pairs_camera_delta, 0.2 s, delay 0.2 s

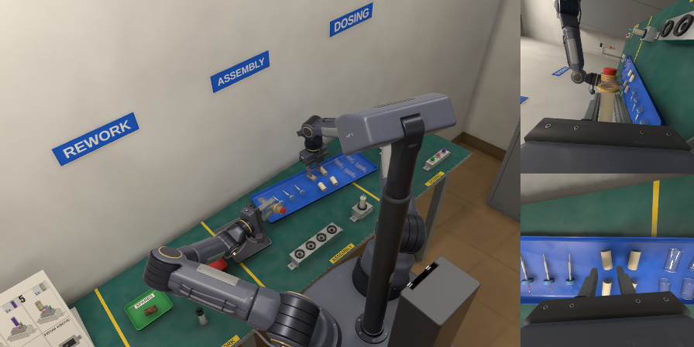R 219 -10 1658, 10 74 67, 81 -45 37, 34. L 42 111 1410, 69 -52 49, 20 80 57, 24. Base. Camera 1985, -10 -73 -67

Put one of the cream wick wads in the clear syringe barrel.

R: position x=+4 y=+20 z=+19 rotation rx=+0.2 ry=-0.3 rz=+0.3 | L: position x=+0 y=+0 z=+0 rotation rx=-0.1 ry=+0.1 rz=+0.0 grip=-8 | base forward=+0 left=+0 turn_left=+0.0
